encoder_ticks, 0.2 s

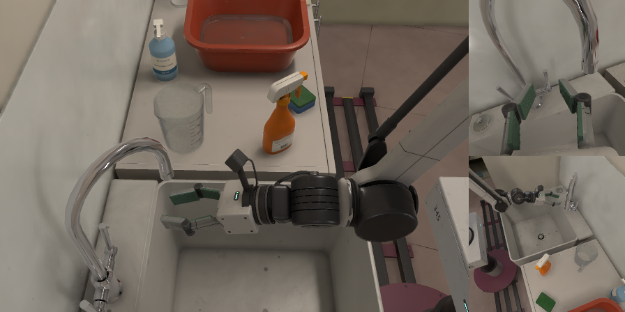R joints -1 25 159 -24 21 31, 697 -27 1070, 93 -13 -33, -18 -98 -10, 40. Torso joints 360. Camera 584 373 1734, 1 -62 -79, -100 -1 0
2039,2333,3862,1779,2290,2405,40,360

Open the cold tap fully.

2024,2431,3868,1745,2292,2443,40,360
